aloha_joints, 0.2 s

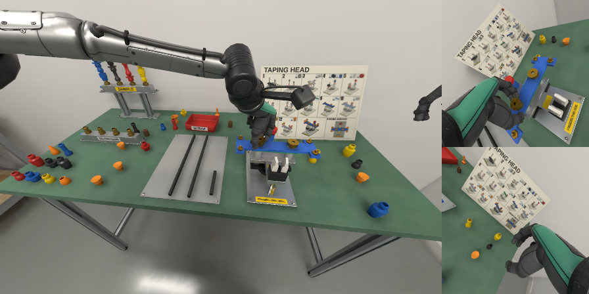R joints 145 81 -117 90 97 -72 -1, 527 -457 216, -1 0 -100, 99 17 -2, 40, tips 15 19 124, 23 74 126, 7 75 125, -10 41 66, -21 39 60. L joints 133 23 -112 104 90 -50 52, 502 -54 148, -3 0 -100, -84 54 2, 33, tips 14 -23 124, 23 -71 125, 6 -71 125, -10 -39 63, -22 -40 55. Torso joints 205. Base. Head 7 31. Camera 165 11 408, 75 10 -65, 12 -99 -2
[2.320, 0.404, -1.959, 1.815, 1.577, -0.879, 0.912, 0.34, 0.014, -0.023, 0.124, 0.023, -0.071, 0.125, 0.006, -0.071, 0.125, -0.010, -0.039, 0.063, -0.022, -0.040, 0.055, 2.538, 1.419, -2.039, 1.579, 1.695, -1.257, -0.016, 0.42, 0.015, 0.019, 0.124, 0.023, 0.074, 0.126, 0.007, 0.075, 0.125, -0.010, 0.041, 0.066, -0.021, 0.039, 0.060, 0.205, 0.000, 0.000, 0.000, 0.121, 0.540]

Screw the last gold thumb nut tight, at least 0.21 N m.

[2.410, 0.242, -2.016, 1.793, 1.511, -1.088, 1.481, 0.34, 0.015, -0.023, 0.124, 0.023, -0.071, 0.125, 0.006, -0.070, 0.125, -0.010, -0.040, 0.065, -0.021, -0.038, 0.058, 2.533, 1.418, -2.043, 1.578, 1.695, -1.251, -0.017, 0.42, 0.015, 0.019, 0.124, 0.023, 0.074, 0.126, 0.007, 0.075, 0.125, -0.010, 0.041, 0.066, -0.021, 0.039, 0.060, 0.207, 0.000, 0.000, 0.000, 0.121, 0.540]
